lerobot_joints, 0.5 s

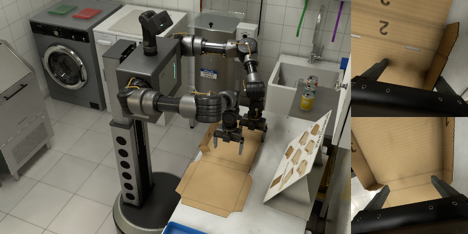R joints 106 15 -115 111 -65 7 -83, 467 -115 75, 0 1 -100, 100 -5 0, 110. L joints 96 6 -115 83 -67 9 74, 542 76 13, -2 0 -100, 100 -6 -2, 109. Torso joints 727. Base. Camera 747 -1412 1290, -30 73 -61, 93 36 -3
{"right_j1.pos": 106.0, "right_j2.pos": 14.9, "right_j3.pos": -115.2, "right_j4.pos": 111.3, "right_j5.pos": -64.8, "right_j6.pos": 7.2, "right_j7.pos": -82.8, "right_grip.pos": 100, "left_j1.pos": 95.5, "left_j2.pos": 6.0, "left_j3.pos": -115.1, "left_j4.pos": 83.3, "left_j5.pos": -66.6, "left_j6.pos": 9.5, "left_j7.pos": 74.3, "left_grip.pos": 99, "t1.pos": 727.4, "forward.pos": 0.0, "left.pos": 0.0, "turn_left.pos": 0.0}

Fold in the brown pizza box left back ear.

{"right_j1.pos": 103.9, "right_j2.pos": 16.3, "right_j3.pos": -120.9, "right_j4.pos": 94.1, "right_j5.pos": -62.0, "right_j6.pos": 11.6, "right_j7.pos": -100.3, "right_grip.pos": 100, "left_j1.pos": 94.7, "left_j2.pos": 6.3, "left_j3.pos": -115.5, "left_j4.pos": 84.7, "left_j5.pos": -65.5, "left_j6.pos": 6.5, "left_j7.pos": 75.4, "left_grip.pos": 99, "t1.pos": 726.3, "forward.pos": -0.1, "left.pos": 0.0, "turn_left.pos": 0.0}
